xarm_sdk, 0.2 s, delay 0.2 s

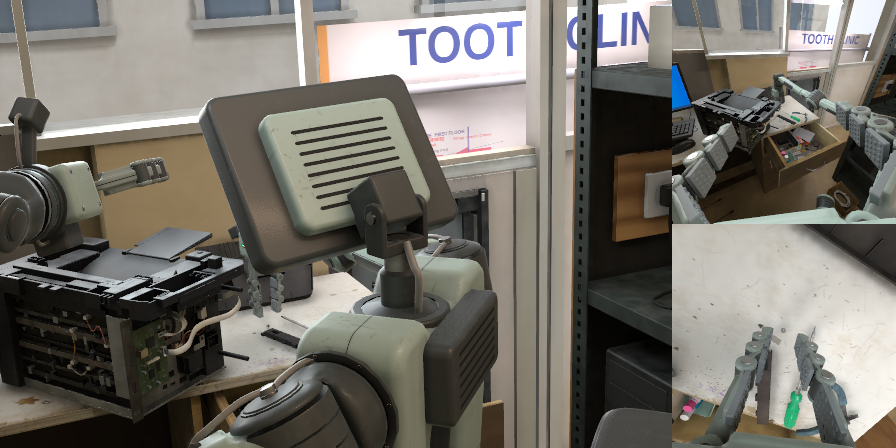R 617 -655 793, 3 -1 -100, -50 -87 0, 31. L 368 68 1216, 28 -95 -13, -92 -30 26, 116. Camera -230 761 1399, 42 -87 -26, -91 -42 -6
right.set_servo_cartesian([616.7, -655.1, 792.7, -179.8, -1.8, -30.1])
right.set_gripper_position(224)
left.set_servo_cartesian([367.8, 67.8, 1215.9, 117.1, -73.2, -10.0])
left.set_gripper_position(850)

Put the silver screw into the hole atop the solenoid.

right.set_servo_cartesian([618.7, -654.5, 791.6, -179.8, -1.8, -30.1])
left.set_servo_cartesian([367.9, 67.7, 1215.8, 117.1, -73.2, -10.0])
